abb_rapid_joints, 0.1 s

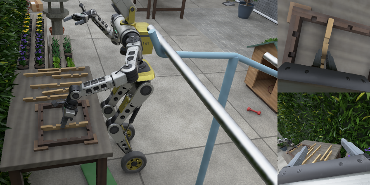R joints -13 37 46 135 -81 60 -23, 380 -297 301, 79 61 -7, 60 -79 -6, 110. L joints 75 74 -90 74 -90 54 0, 499 520 37, 34 0 -94, -1 -100 0, 15. Torso joints 383. Base. Camera 512 1780 1047, -26 -80 -54, -96 27 8
T_ROB_R: MoveAbsJ [-12.7,37.0,45.8,135.1,-80.6,60.4,-23.5], vmax, fine, tool0;
T_ROB_R: g_MoveTo 110.0;
T_ROB_L: MoveAbsJ [74.9,73.6,-90.4,73.9,-89.8,54.4,-0.4], vmax, fine, tool0;
T_ROB_L: g_MoveTo 15.0;
Set_torso [383.1];
Set_base [0.0,0.0,0.0];

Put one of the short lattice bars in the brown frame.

T_ROB_L: MoveAbsJ [74.6,73.5,-90.5,73.8,-90.1,54.1,0.3], vmax, fine, tool0;
T_ROB_L: g_MoveTo 0.2;
